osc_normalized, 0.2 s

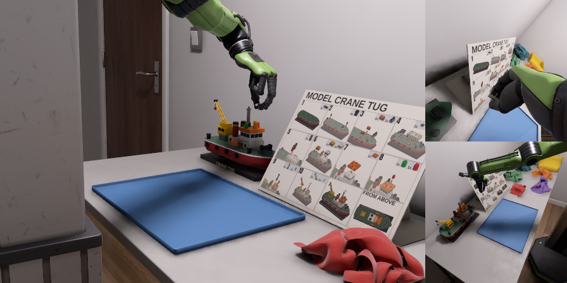R 302 -703 229, -2 1 -100, -96 -30 1, 6, tips 16 35 125, 23 56 125, 6 56 125, -10 43 55. Base. Camera -689 23 397, 84 -49 -22, -50 -86 2

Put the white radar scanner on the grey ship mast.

[0.003, -0.001, -0.002, 0.000, 0.000, 0.000, 1.00, -0.006, 0.002, -0.002, 0.000, 0.000, 0.000, 0.000, 0.000, 0.000, 0.000, 0.000, 0.000, 0.183, -0.001, -0.024]
